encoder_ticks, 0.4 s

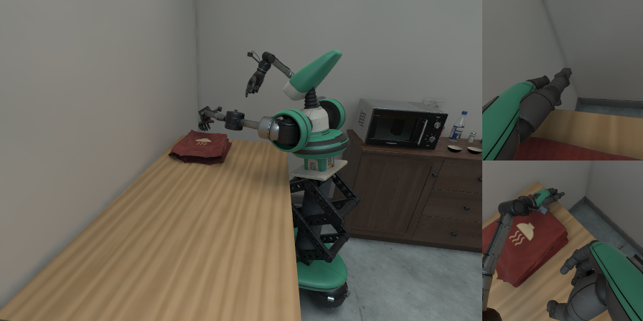R joints 128 27 -70 93 104 -96 114, 462 36 1166, -22 64 -73, 76 -36 -54, 27, tips 15 18 124, 15 76 125, 6 43 74, -10 40 66, -21 39 59. L joints 103 12 -102 31 126 -45 -10, 763 58 860, -6 -32 -94, -92 38 -7, 0, tips 64 -96 80, 23 -81 105, 4 -84 111, -14 -79 106, -32 -69 91. Torso joints 164. Base. Camera -498 1199 1434, 59 -69 -42, -75 -66 4
3501,2360,1247,3101,3236,954,3346,27,15,18,124,15,76,125,6,43,74,-10,40,66,-21,39,59,3219,2182,886,2404,3476,1540,1936,0,64,-96,80,23,-81,105,4,-84,111,-14,-79,106,-32,-69,91,164,0,0,2048

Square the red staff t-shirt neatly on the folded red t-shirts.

3501,2360,1247,3101,3236,954,3346,27,15,18,124,15,77,125,6,43,74,-10,40,65,-21,39,59,3203,2174,893,2388,3475,1544,1922,0,65,-96,80,23,-81,105,4,-84,111,-14,-79,106,-32,-69,91,164,0,0,2048
